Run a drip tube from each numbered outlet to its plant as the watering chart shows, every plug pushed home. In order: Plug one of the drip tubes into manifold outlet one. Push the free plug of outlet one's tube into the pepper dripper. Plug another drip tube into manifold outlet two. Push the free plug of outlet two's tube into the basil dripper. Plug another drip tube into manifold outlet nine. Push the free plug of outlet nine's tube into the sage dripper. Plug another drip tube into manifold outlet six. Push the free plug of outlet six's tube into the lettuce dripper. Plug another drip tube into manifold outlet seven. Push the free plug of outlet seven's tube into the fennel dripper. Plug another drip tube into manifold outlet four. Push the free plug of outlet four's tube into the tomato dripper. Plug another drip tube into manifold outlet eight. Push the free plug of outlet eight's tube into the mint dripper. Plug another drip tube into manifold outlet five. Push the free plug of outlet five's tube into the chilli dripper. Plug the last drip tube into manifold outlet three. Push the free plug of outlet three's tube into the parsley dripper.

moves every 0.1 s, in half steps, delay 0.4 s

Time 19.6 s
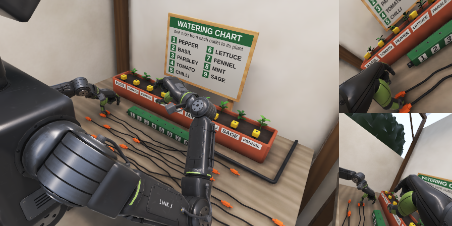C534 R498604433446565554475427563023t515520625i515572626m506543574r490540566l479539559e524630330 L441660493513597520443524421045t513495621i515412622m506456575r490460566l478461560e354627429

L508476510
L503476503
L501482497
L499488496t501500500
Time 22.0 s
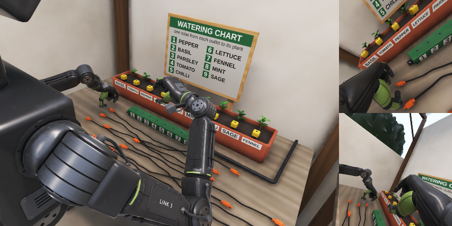C534 R498604433446565554475427563023t515520625i515572626m506543574r490540566l479539559e524630330 L438656491500600501442500419026t516481607i516425607m506456574r490460567l479461560e358622436

L502530506500520500500i501505500
L501526502500518500500t500504500i501505500
L500520500500514500500i500505500
L499514498502510499500i500505500
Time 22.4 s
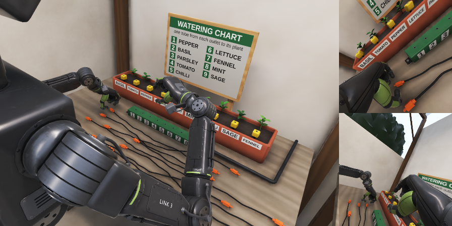C534 R498604433446565554475427563023t515520625i515572626m506543574r490540566l479539559e524630330 L439662493499600500434500425018t516477607i517430608m506456574r490460567l479461560e359622435

L499506498502506499500i500505500
L499502496500502500500i501505500
Li500505500
Li500505500
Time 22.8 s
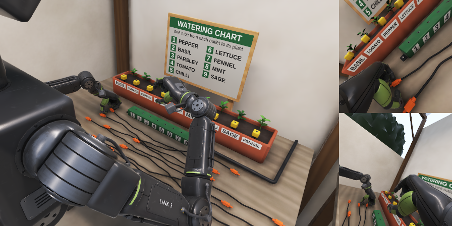C534 R498604433446565554475427563023t515520625i515572626m506543574r490540566l479539559e524630330 L439667494499600501426500433019t516480607i518436608m506456574r490460567l479461560e359623435

Li500504501
R499498498 Li500504501
Li500505500
Li501505500
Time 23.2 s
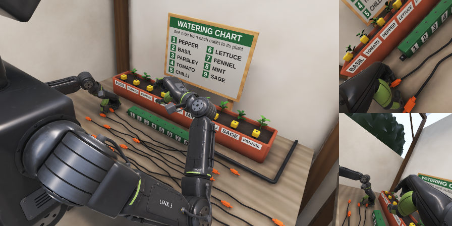C534 R498604433446565554475427563023t515520625i515572626m506543574r490540566l479539559e524630330 L439667494500600501425500434017t516481606i518441607m506456574r490460567l479461560e358623435

Li500503500
Lt500496499i500502499m500500499r500500499l500500499
Lt501493498i501504497m500500497r500500497l500500497
Lt501491498i501506496
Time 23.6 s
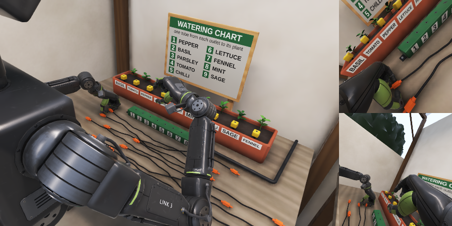C534 R498604433446565554475427563023t515520625i515572626m506543574r490540566l479539559e524630330 L439667494500600501425500434014t516481607i519446608m506456574r490460567l479461560e358623435

Lt501493498i501506497m500500497r500500497
Lt500494499i501506498m500500497r500500497l501500498
Li501507498m500500497r500500497l501499498
Lm500500497r500500497l501499498
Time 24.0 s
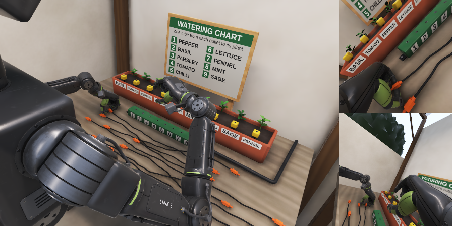C534 R498604433446565554475427563023t515520625i515572626m506543574r490540566l479539559e524630330 L439667494499600501425500434007t517475605i520449606m506456572r490460564l479461558e358623435

Lm500500497r500500497l500500498
Lm500500497l500500498
Lm500500497r500499497l500500498
hold
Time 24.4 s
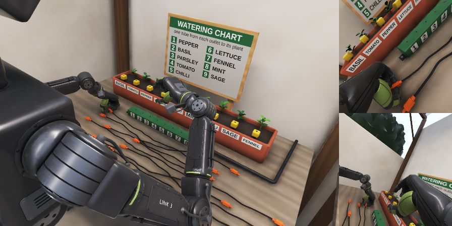C534 R498604433446565554475427563023t515520625i515572626m506543574r490540566l479539559e524630330 L439667494499600501425500434004t517472607i519449607m506456568r490460561l479460555e358623435

Lm500499498l500499498
hold
Lm500499498r499499499
hold
hold
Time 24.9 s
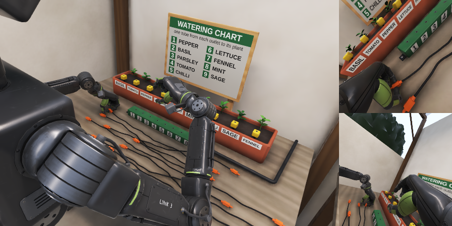C534 R498604433446565554475427563023t515520625i515572626m506543574r490540566l479539559e524630330 L439667494499600501425500434005t517472607i519449607m506455564r491459557l479459552e358623435

L499494498r500499499l500499499
L501484497
L505464492495504498500
L511444483490508495500
L518424474486512492500
L525412465481514490500
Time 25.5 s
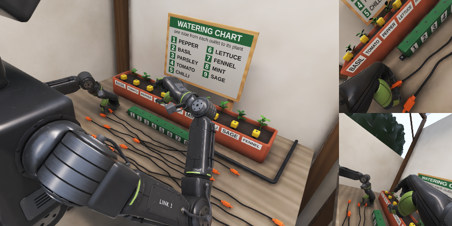C534 R498604433446565554475427563023t515520625i515572626m506543574r490540566l479539559e524630330 L439666494499600501425500434005t517472607i519449607m506455563r490458556l478458551e358622435

L531414453477516490500
L540422444474518489500e523480521
L547436434476518488500
L551444427477518490500
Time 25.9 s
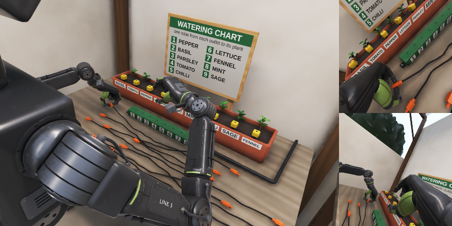C534 R498604433446565554475427563023t515520625i515572626m506543574r490540566l479539559e524630330 L443651488504599490420497440005t517472607i519449607m506455563r490458556l478458551e359618439

L553448421474518489500
L555450421474518489500
L555452421476518488500
R495498498 L555452421477518490500
